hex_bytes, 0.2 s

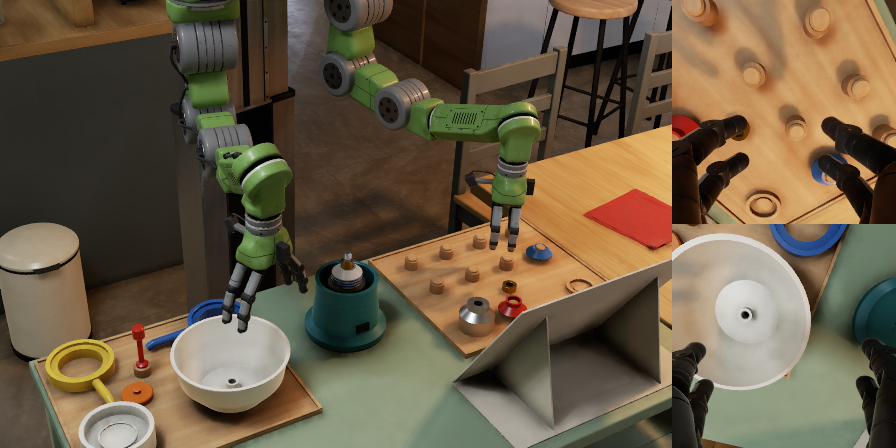R -102 960 1292, 0 100 0, 66 0 75, 126, tips 18 -74 147, 18 74 147, -18 74 147, -18 -74 147. L 366 1042 1646, -1 100 0, 17 0 99, 62, tips 19 39 146, 18 -39 147, -18 -39 146, -18 39 146. Base. Camera 1144, 1 53 85, 100 -2 0

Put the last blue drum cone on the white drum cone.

7FF8047FF80080080000080080080080080080080080080080080080064696F8BE80080080081B800800800800800800800800800800800800800800800
